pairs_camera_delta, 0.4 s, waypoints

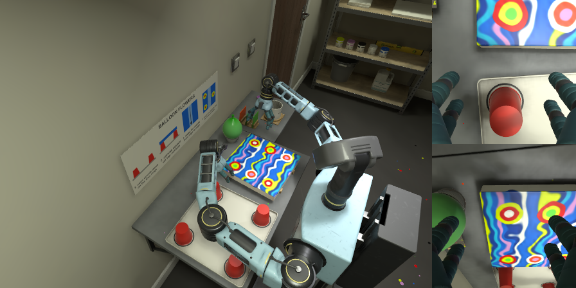R 225 -115 1414, -16 84 52, 82 40 -41, 100, tips 19 -58 131, 19 58 131, -19 58 131, -19 -58 131. L 16 126 1237, 19 50 85, 82 40 -42, 99, tips 19 58 131, 19 -58 131, -19 -58 131, -19 58 131. Base. Camera 1095, -1 -70 -71

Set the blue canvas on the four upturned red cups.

R: position x=+9 y=-1 z=-4 rotation rx=+0.1 ry=-0.3 rz=+0.3 grip=-1 thumb thumb_x=+0 thumb_y=+0 thumb_z=+0 index index_x=+0 index_y=+0 index_z=+0 middle middle_x=+0 middle_y=+1 middle_z=+0 ring ring_x=+0 ring_y=-1 ring_z=+0 | L: position x=+8 y=-1 z=-5 rotation rx=+0.1 ry=-0.3 rz=+0.3 grip=+1 thumb thumb_x=+0 thumb_y=+0 thumb_z=+0 index index_x=+0 index_y=+0 index_z=+0 middle middle_x=+0 middle_y=+0 middle_z=+0 ring ring_x=+0 ring_y=+1 ring_z=+0 | base forward=-84 left=-25 turn_left=+0.2
